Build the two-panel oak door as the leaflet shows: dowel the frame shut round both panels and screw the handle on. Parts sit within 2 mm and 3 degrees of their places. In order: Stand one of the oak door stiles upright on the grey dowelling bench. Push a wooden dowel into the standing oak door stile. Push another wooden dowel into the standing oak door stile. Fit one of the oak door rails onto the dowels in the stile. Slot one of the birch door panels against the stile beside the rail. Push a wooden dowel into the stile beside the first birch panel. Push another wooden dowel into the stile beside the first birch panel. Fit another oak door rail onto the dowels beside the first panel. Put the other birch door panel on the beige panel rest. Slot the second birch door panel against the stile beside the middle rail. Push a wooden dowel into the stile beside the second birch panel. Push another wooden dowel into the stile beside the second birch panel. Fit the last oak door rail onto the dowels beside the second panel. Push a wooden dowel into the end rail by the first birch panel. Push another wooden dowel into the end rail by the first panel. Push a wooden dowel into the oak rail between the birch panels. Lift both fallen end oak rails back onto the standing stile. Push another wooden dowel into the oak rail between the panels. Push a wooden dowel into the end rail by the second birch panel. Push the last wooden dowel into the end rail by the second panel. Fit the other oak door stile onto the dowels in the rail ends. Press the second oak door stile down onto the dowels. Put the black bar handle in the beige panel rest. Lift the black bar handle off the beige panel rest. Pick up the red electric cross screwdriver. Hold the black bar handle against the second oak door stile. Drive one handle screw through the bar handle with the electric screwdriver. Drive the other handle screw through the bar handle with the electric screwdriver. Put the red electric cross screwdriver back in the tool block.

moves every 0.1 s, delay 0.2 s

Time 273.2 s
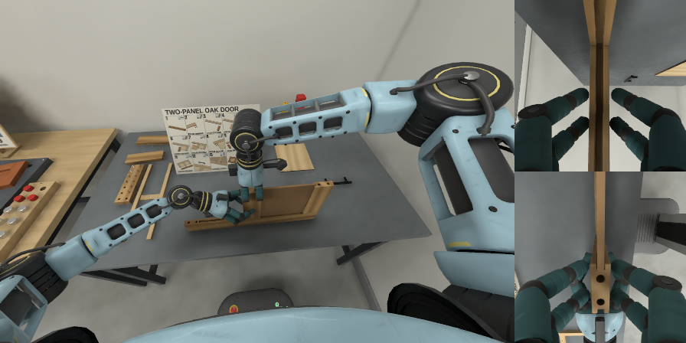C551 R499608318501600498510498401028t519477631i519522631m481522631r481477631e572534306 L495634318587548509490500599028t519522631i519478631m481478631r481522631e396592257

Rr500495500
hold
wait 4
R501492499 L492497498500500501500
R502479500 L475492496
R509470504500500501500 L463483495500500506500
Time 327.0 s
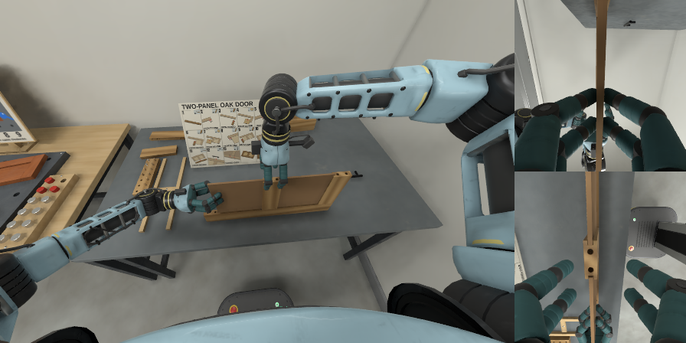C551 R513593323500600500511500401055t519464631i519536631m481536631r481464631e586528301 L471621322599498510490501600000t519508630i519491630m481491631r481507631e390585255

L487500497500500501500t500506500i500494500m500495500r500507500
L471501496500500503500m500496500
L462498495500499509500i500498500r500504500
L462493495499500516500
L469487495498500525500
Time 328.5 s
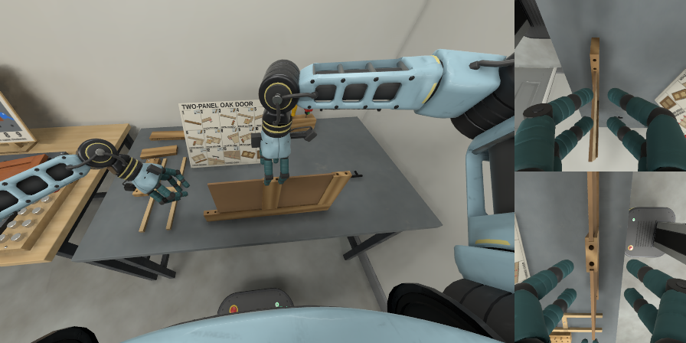C551 R513589323500600500511500401055t519464631i519536631m481536631r481464631e586527300 L438617326550586504490501599014t519515631i519485631m481484631r481516631e380560254

L451533532497500533500e520501538
L464524523498500525500
L481513512
L494504503
hold
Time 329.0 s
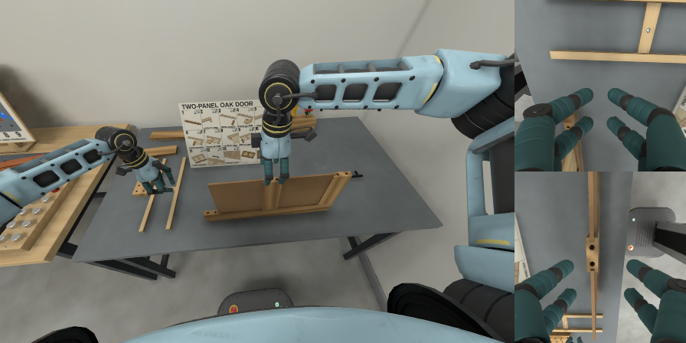C551 R513589323500600500511500401055t519464631i519536631m481536631r481464631e586527300 L420629337515599500489501599014t519515631i519485631m481484631r481516631e385560265

L501500499500500501500
hold
hold
hold
hold
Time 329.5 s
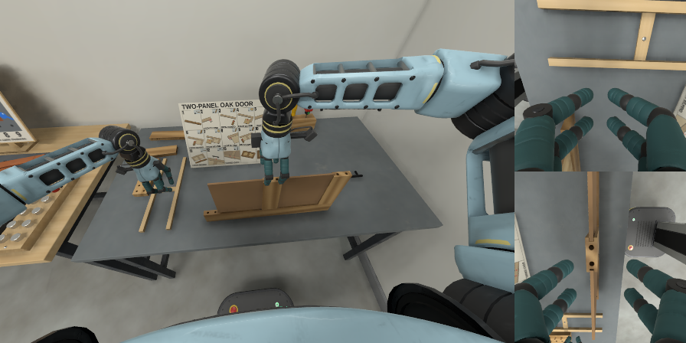C551 R513589323500600500511500401055t519464631i519536631m481536631r481464631e586527300 L419629338512599500489501599014t519515631i519485631m481484631r481516631e386560267

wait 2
R502500499 B501502500
B506508500
B514518500
B522529499
B529538499
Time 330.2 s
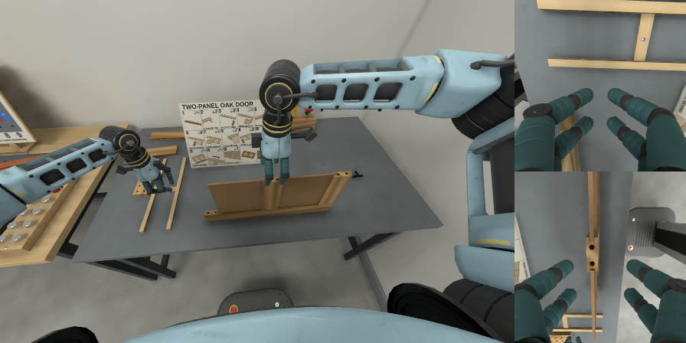C551 R513589323499600500511500401055t519464631i519536631m481536631r481464631e585527300 L419629338511599501489501599014t519515631i519485631m481484631r481516631e385560267

B534544499
B537549499
B539552499
B539552499
B538549499
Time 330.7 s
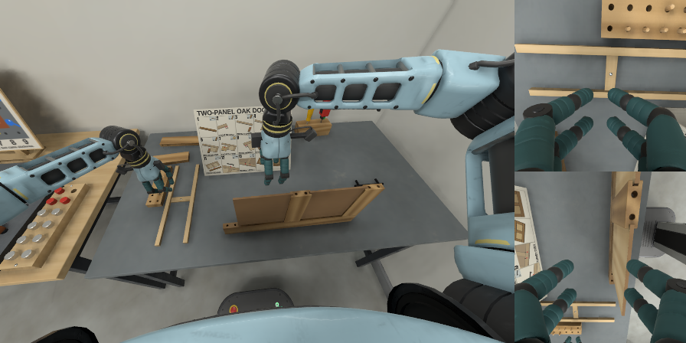C551 R513589323500600500511500401055t519464631i519536631m481536631r481464631e583527301 L419629338512599500489501599014t519515631i519485631m481484631r481516631e384560268

B535545499
B530539500
R503499498 B523532500
B516522500
B509511499
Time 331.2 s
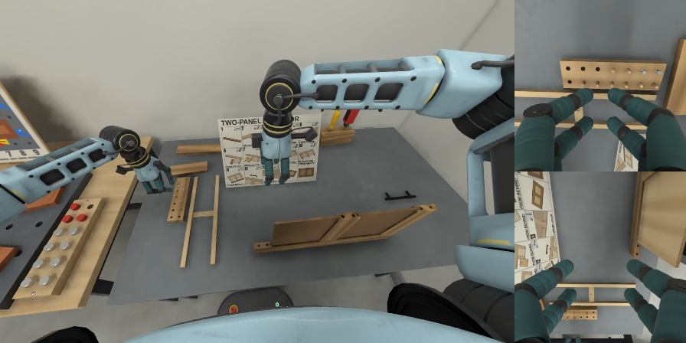C551 R513589323500600500511500401055t519464631i519536631m481536631r481464631e587527299 L420630337512599500489501599014t519515631i519485631m481484631r481516631e388560266

hold
hold
hold
hold
hold
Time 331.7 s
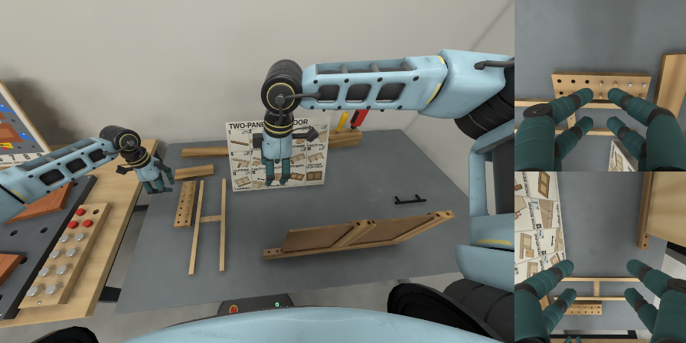C551 R513589323500600500511500401055t519464631i519536631m481536631r481464631e587527299 L420629337511599500489501599014t519515631i519485631m481484631r481516631e386560266

hold
hold
hold
hold
hold
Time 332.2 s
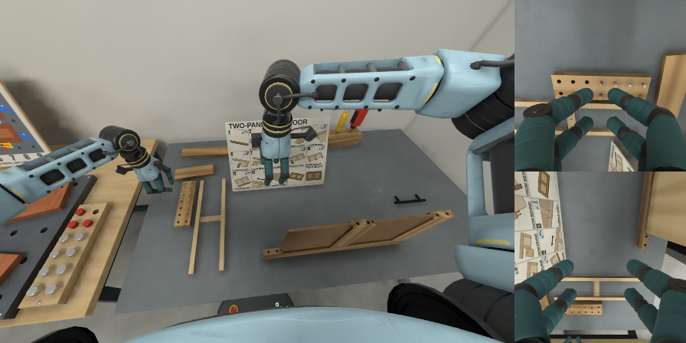C551 R513589323500600500511500401055t519464631i519536631m481536631r481464631e586527300 L419629337512599500489501599014t519515631i519485631m481484631r481516631e387560266

hold
L500522499
L500544499
L501559498
L501557498
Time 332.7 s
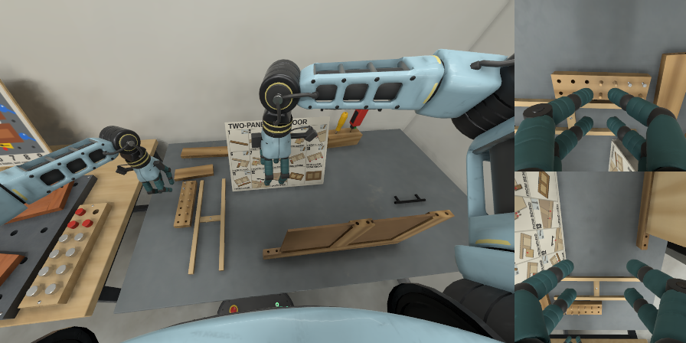C551 R513589323500600500511500401055t519464631i519536631m481536631r481464631e586527300 L419631338512599500489501599014t519515631i519485631m481484631r481516631e387560267

L501540498
hold
hold
hold
hold
